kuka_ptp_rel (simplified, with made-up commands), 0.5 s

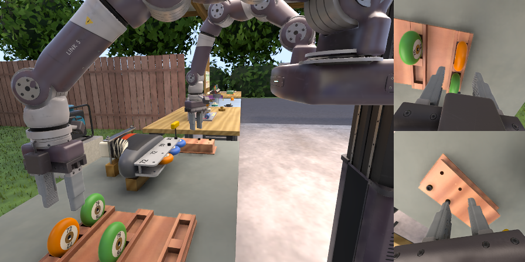R joints 16 46 33 81 1 20 18, 451 -301 121, 0 0 -100, 58 82 1, 32. L joints 16 73 16 43 0 48 75, 576 341 116, 0 0 -100, 100 2 0, 52. Torso joints 877. Base. Camera 226 653 353, 22 -94 -25, -98 -22 -2

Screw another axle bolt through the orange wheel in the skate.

R: PTP_REL {A1 3.83, A2 6.00, A3 -0.39, A4 -4.61, A5 0.04, A6 -0.86, A7 -13.68}
L: PTP_REL {A1 0.01, A2 -0.10, A3 0.07, A4 0.10, A5 0.00, A6 -0.08, A7 -0.01}
